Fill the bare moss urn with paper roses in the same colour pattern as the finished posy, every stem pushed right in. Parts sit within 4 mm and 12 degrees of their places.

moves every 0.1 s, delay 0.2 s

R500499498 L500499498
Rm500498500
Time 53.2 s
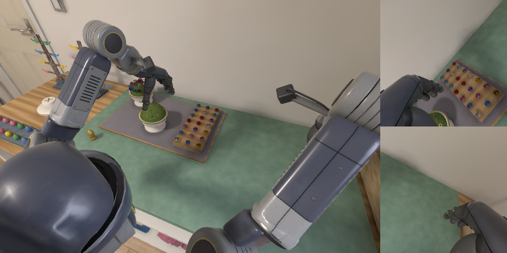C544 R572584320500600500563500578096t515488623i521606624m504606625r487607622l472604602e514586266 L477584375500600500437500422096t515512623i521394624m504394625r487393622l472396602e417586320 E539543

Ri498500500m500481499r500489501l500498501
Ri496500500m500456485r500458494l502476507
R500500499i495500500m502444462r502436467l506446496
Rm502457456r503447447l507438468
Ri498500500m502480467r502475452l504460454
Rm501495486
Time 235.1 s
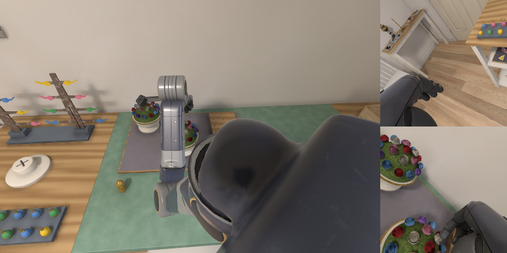C543 R495612384517599501492500600014t514526624i515568625m506544574r490540566l479539559e489623311 L361584183500600500586500450096t515512623i521394624m504394625r487393622l472396602e425586133 E440543

R533487496500483500500
R535492496500483500500
R536493497500483500500e499484521
R533494497500485500500e470468521
R527497497500487500500e455454521
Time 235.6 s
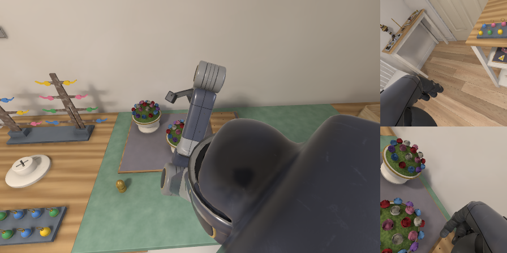C543 R511604382516598507462500593017t514525624i515569625m506544574r490540566l479539559e493618322 L361584183500600500586500450096t515512623i521394624m504394625r487393622l472396602e425586132 E440543

R522500496499488499500e461448522
R521500496499489499500e475450522
R519500497500490499500e487458518
R512500498500494499500e495476510
R505500499
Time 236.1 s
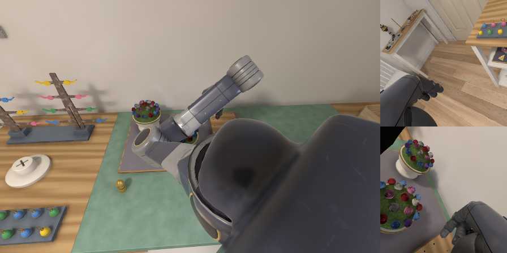C544 R523603381513599510443499582017t514525624i515569625m506544574r490540566l479539559e478595335 L361584183500600500586500450096t515512623i521394624m504394625r487393622l472396602e425586132 E440543

hold
hold
hold
hold
hold
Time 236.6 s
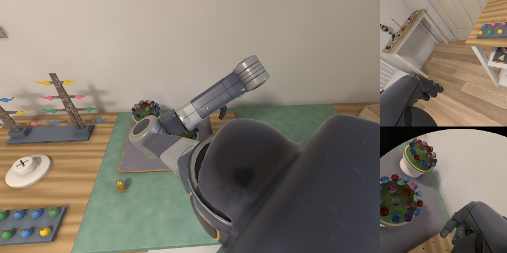C544 R526603380514598511439500579017t514525624i515569625m506544574r490540566l479539559e476589337 L361584183500600500586500450096t515512623i521394624m504394625r487393622l472396602e425586132 E440543

hold
hold
hold
hold
hold
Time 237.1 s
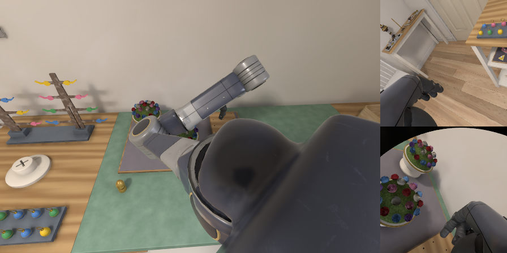C544 R526603380514598511439500579017t514525624i515569625m506544574r490540566l479539559e476589337 L361584183500600500586500450096t515512623i521394624m504394625r487393622l472396602e425586132 E440543

hold
hold
hold
hold
hold
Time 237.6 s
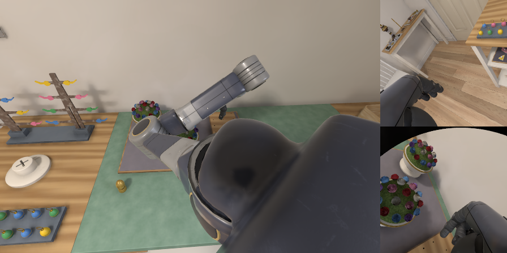C544 R526603380514598511439500579017t514525624i515569625m506544574r490540566l479539559e476589337 L361584183500600500586500450096t515512623i521394624m504394625r487393622l472396602e425586132 E440543

done
